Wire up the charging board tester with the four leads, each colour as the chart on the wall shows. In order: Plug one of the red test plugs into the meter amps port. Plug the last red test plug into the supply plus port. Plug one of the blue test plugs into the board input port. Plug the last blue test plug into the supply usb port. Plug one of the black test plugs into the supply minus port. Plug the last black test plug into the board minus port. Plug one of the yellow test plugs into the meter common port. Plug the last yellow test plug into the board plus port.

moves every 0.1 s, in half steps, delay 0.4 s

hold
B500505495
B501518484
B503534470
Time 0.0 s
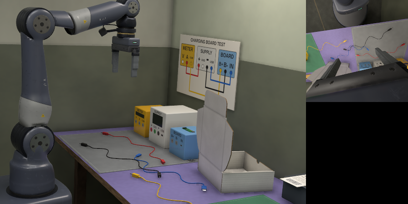C511 R475563660500600500440500580110e409521611

R496500505 B504544461
B504546459
B503539464
B502525476
hold
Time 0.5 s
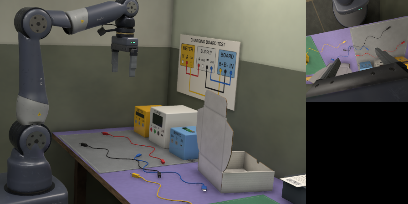C511 R473563664500600500446500584110e403521621

hold
hold
hold
hold
hold
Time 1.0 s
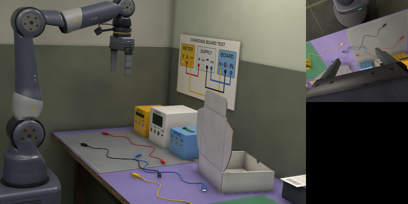C511 R471563668500600500453500588110e398521630

hold
R498504512500492498460
R498514530503482496460
R494534554505468495460
R493552576505456493500
R491562590507448493500
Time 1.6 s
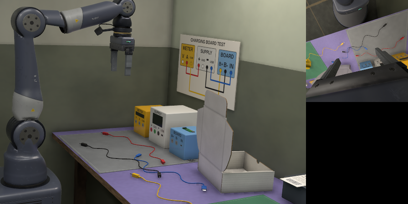C511 R471563668500600500453500588110e398521630

R490570598511444494500
R490572600513442492460
R490570600513442494460
R487570601513442496460
R487574601513442496460
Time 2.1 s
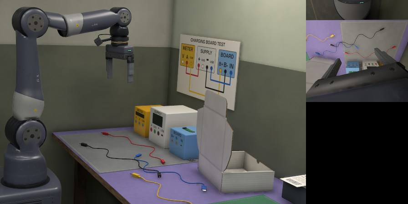C511 R469574685504600504426500568101e400521631

R486570599514442498467
R485572601514440500500
R485572601514440500500
R485572601514442500500
R484570597514444504500
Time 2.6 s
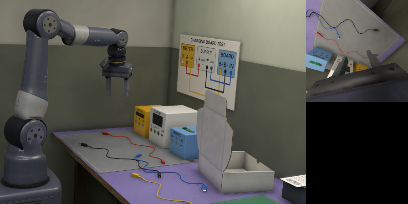C511 R465596715502598519401500514052e410523644

R484570599513442506500
R484570597513440506500
R482572594513442506500
R482568580511448508500
R480564566509452507500
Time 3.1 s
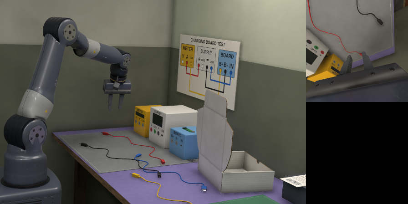C511 R461615742487595527408499460032e423532665

R484546538505466505500
R488530516504480503500
R491516505504490503500
R496506501502496502500
R500500498500498500500
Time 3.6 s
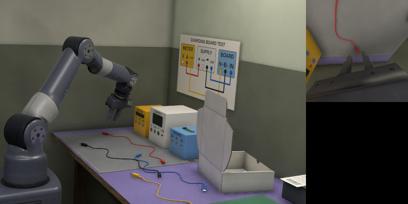C511 R456633763469592525436500423032e432547683

hold
hold
hold
hold
R499498496
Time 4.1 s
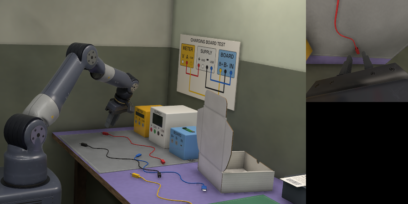C511 R454637766465591523445500417032e434551686

R499496494
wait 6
R494510501502500500492
R487524506
R485536508500502500500
R483538508
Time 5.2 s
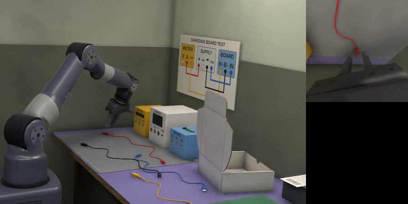C511 R454637765465591523445500417032e433551686

R485530506
R491518505
R496508501
hold
R498498498
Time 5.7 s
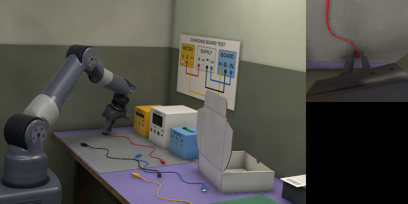C511 R451645768465591523444500417024e433553689

R500498498500500500476
hold
hold
hold
hold
hold
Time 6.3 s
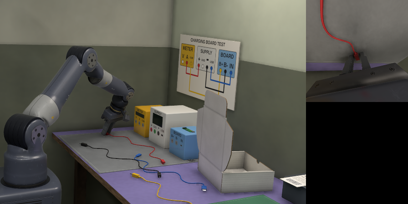C511 R450647768465591523444500417019e433554690

R500478498502502500500
R502460498502506500500
R509456495500524500500
R517462496500542500500
R521470495500552500500
R525476494500558500500
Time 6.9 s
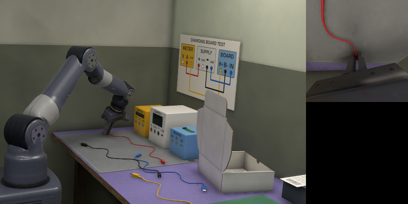C511 R450644768465590525443500418011e432552688

R527478494500560500500
R527478492500560500500
R525480492500558500500
R526480490500560498500
R526480490500558498500
